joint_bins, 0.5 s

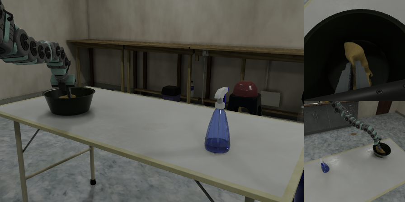R joints -42 20 5 7 7 -18 -3, 773 466 87, 48 35 -80, 59 -81 0, 8. Torso joints 285. Camera -207 -721 453, 80 54 -25, 56 -83 1

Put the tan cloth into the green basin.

128 128 128 127 128 129 128 11 128
